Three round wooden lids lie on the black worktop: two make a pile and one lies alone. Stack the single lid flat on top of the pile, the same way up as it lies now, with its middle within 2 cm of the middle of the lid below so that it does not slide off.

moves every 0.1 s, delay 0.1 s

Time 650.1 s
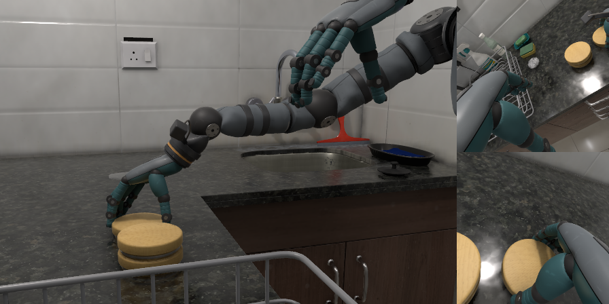C510 R457568436491596475402496521091t517492624i521598626m503598625r487595622l472597606e547519473 L534507387500600500596500528096t515512623i521394624m504394625r487393622l472396602e582475332

R503499500
R503497500
R502493500
R502487500
R502479500t498554499i499480502m502469495r501495500
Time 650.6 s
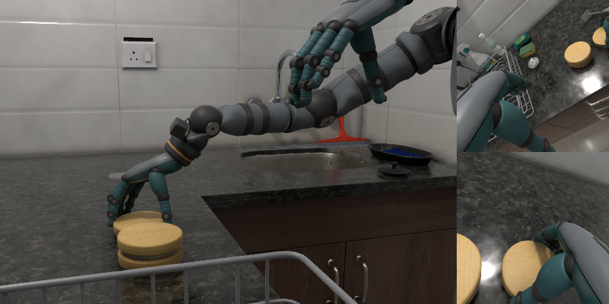C510 R458567436491596476402496521091t516489623i521596626m503596626r487594622l473589609e547519474 L534507386500600500596500528096t515512623i521394624m504394625r487393622l472396602e582475332

R502474500
R501472500
R501471500
R502477500t498553499i499479501r501494500e494489502
R502489500
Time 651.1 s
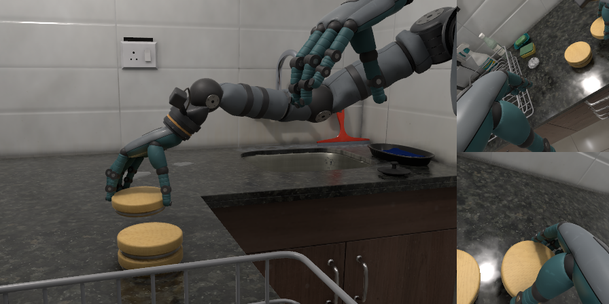C510 R458554436490596476402495521092t516490623i521596627m503596626r487594622l473589609e546516476 L534507387500600500596500528096t515512623i521394624m504394625r487393622l472396602e582475332

hold
hold
hold
hold
R504495493
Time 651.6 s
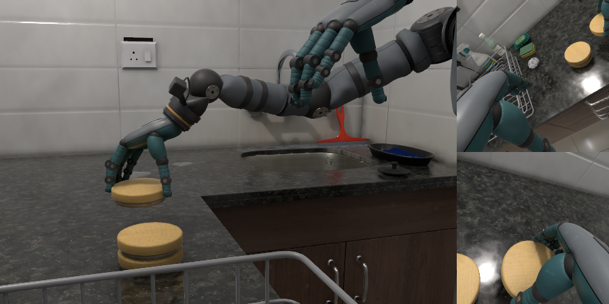C510 R458551436490596476402496521091t515490623i521596626m503596626r487594622l473589609e545514477 L534507387500600500596500528096t515512623i521394624m504394625r487393622l472396602e582475332

R507492485499500500500t498552499r501493500
R510491475
R512492468498500500500
R514494463
R515497460498500500500
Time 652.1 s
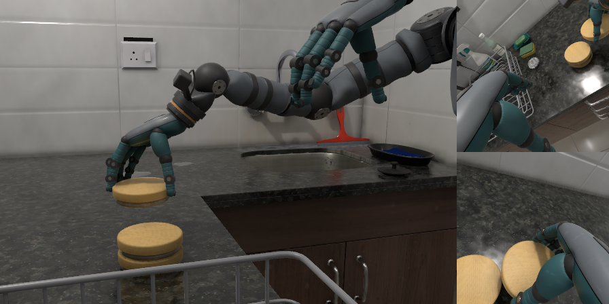C510 R461548426491596473402496521091t515490623i521596626m503596626r487594622l473589609e545514473 L534507387500600500596500528096t515512623i521394624m504394625r487393622l472396602e582475332

R514500463497500500500
R512504469
R509510478499500500500
R506513487
R504513494499500500500
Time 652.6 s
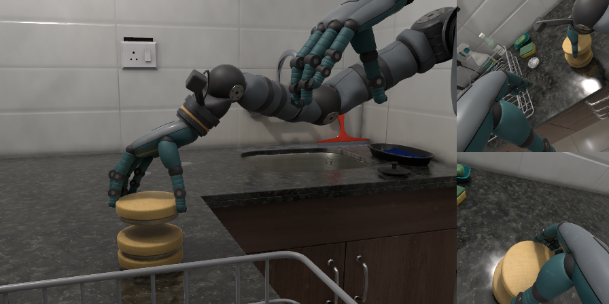C510 R467550407490595470402497521091t515490623i521596626m503596626r487594622l473589609e546516462 L534507386500600500596500528096t515512623i521394624m504394625r487393622l472396602e582475332

R502510499
R502507500
R502504500t498551499m502468495
hold
hold
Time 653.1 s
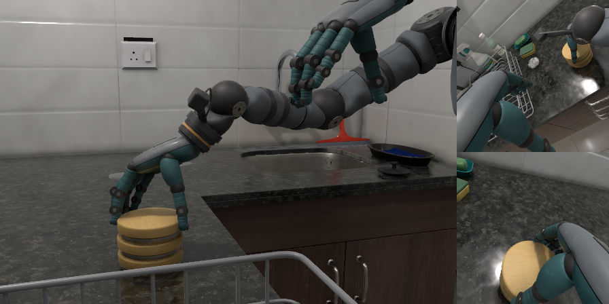C510 R468555406491595470402497521091t515490623i521596626m504596626r487594622l473589609e547518461 L534507386500600500596500528096t515512623i521394624m504394625r487393622l472396602e582475332

Rt498538503i498486502m501481499r501494501
Rt499513503i499495501m500492500r500498500
Rt500499500i500501500m500501500r500501500l500501500
R501500501t501499500i500501500m500501500r500501500l500502500
Rt501500500i500502500m500502500r500502500l500501500
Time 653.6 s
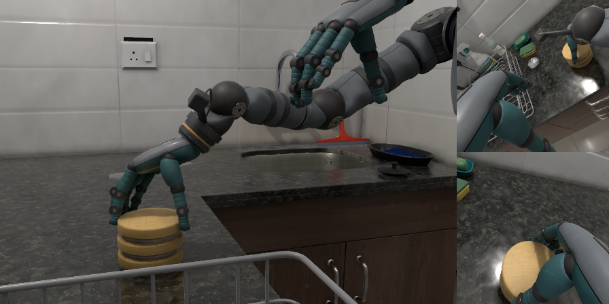C510 R468555406490595470402497521095t514487622i521597626m504597626r487594622l473589609e547518461 L534507386500600500596500528096t515512623i521394624m504394625r487393622l472396602e582475332

Rt501500500i500502500m500502500r500503500l500502499
Rt500498499i500505499m500507500r500507500l500506498
Rt500492496i500513494m500513497r500516497l500513494
Rt500494496i500512494m500511496l500513493
Rt500498499i500509496l500509495
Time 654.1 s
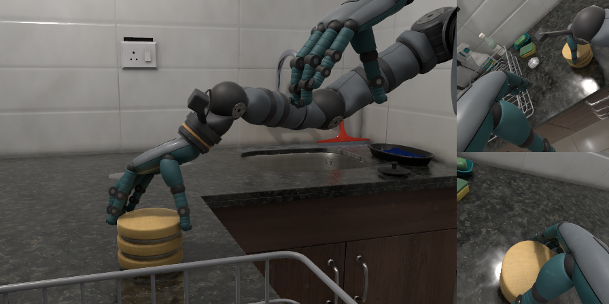C510 R467556406491595470402497521096t515483621i521603625m504606625r487604621l473597606e547518461 L534507386500600500596500528096t515512623i521394624m504394625r487393622l472396602e582475332

Ri500504497l499507495
Rt501502501i500503498l499505497
Rt500501500i500504498
hold
R502498501
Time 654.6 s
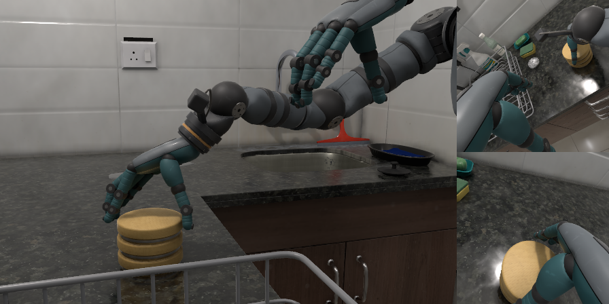C510 R468556406491595470402497521096t515482620i521607624m504612622r487612619l472610599e547518461 L534507386500600500596500528096t515512623i521394624m504394625r487393622l472396602e582475332

R502493501
R501486501
R502476502
R504469506e493489507
R507465516
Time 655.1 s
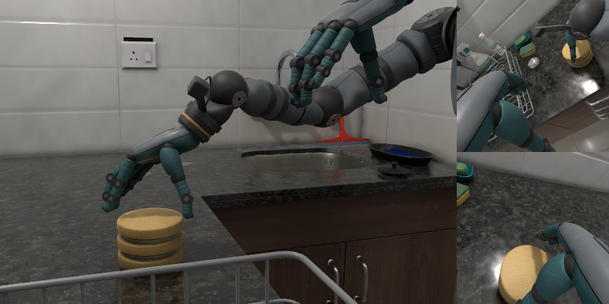C510 R468550406490595470402497521096t515482620i521608623m504612622r487612619l472610599e546516462 L534507386500600500596500528096t515512623i521394624m504394625r487393622l472396602e582475332

R510465527
R514473535
R515481538
R513488534
R510493526
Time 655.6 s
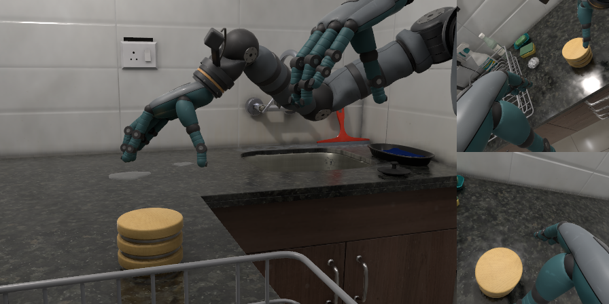C510 R473534421490595470402496521096t515482620i521608623m504612622r487612619l472610599e546515476 L534507386500600500596500528096t515512623i521394624m504394625r487393622l472396602e582475332

R506497514
hold
hold
R502499499
R502499500
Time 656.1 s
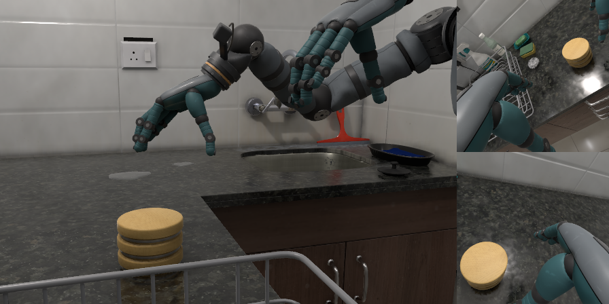C510 R475532428490595470402497521096t515482620i521608623m504612622r487612619l472610599e547516482 L534507387500600500596500528096t515512623i521394624m504394625r487393622l472396602e582475332

hold
hold
hold
hold
hold
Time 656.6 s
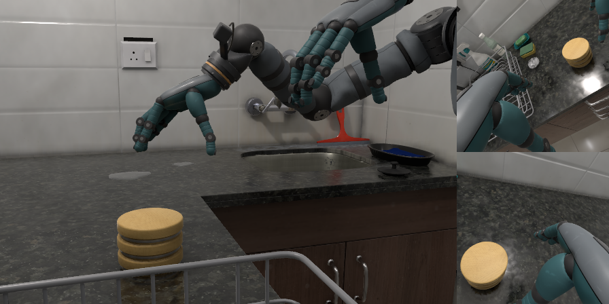C510 R476532428491595470402497521096t515482620i521608623m504612622r487612619l472610599e547516482 L534507387500600500596500528096t515512623i521394624m504394625r487393622l472396602e582475332

hold
hold
hold
hold
hold
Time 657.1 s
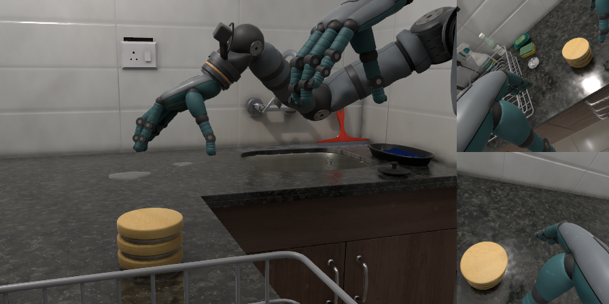C510 R476532428491595470402497521096t515482620i521608623m504612622r487612619l472610599e547516482 L534507387500600500596500528096t515512623i521394624m504394625r487393622l472396602e582475332

hold
hold
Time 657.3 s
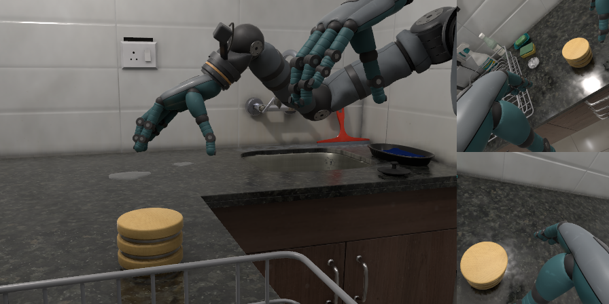C510 R476532428491595470402497521096t515482620i521608623m504612622r487612619l472610599e547516482 L534507387500600500596500528096t515512623i521394624m504394625r487393622l472396602e582475332

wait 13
Ri500504498
done
